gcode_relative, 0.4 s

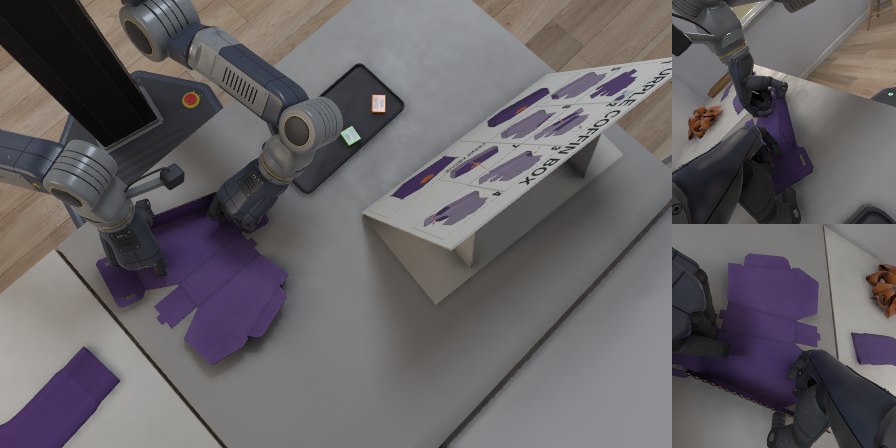R 409 -3 11, -37 13 -92, 87 -28 -39, 29, tips 16 16 107, 16 77 108, 6 43 74, -10 40 66, -21 39 60. L 446 146 5, 0 -7 -100, 0 100 -7, 31, tips 16 -16 108, 15 -79 110, 6 -43 74, -10 -40 66, -22 -39 59. Base. Camera 758 126 916, -22 14 -97, 54 84 0

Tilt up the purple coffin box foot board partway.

T1 G91 G1 X0.0 Y0.0 Z0.0 A0.0 B0.0 C0.0 S37.4
T2 G91 G1 X-0.6 Y-2.2 Z-9.9 A0.0 B0.0 C0.0 S15.6
T2 M100 (thumb) 0.7 -9.4 -1.4
T2 M100 (index) 1.8 10.0 -3.9
T2 M100 (middle) 0.0 0.0 -2.9
T2 M100 (ring) -0.1 0.1 -3.0
T2 M100 (little) -0.3 -0.8 -1.1
